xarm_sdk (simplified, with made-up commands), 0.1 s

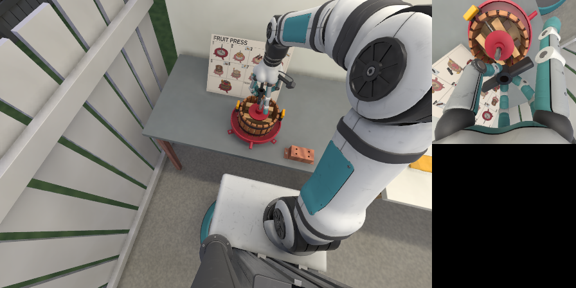R 533 140 276, 1 1 -100, 1 100 1, 24, tips 0 -19 146, 95 -31 143, 12 17 146, -12 17 147, -89 -29 145. Base. Camera 1 202 843, 41 10 -91, 24 -97 0
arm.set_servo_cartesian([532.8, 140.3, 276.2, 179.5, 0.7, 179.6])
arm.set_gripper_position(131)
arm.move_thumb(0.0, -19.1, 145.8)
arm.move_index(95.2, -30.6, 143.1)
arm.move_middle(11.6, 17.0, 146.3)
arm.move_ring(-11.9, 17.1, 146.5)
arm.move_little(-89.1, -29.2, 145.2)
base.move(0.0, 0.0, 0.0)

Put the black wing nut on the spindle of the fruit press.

arm.set_servo_cartesian([537.4, 125.3, 272.4, 180.1, 0.0, 190.3])
arm.set_gripper_position(51)
arm.move_thumb(0.0, 10.0, 125.2)
arm.move_index(100.4, -32.2, 139.8)
arm.move_middle(-4.4, -6.4, 128.1)
arm.move_ring(3.2, -8.8, 127.5)
arm.move_little(-89.6, -29.4, 145.0)
base.move(0.1, 0.0, 0.0)
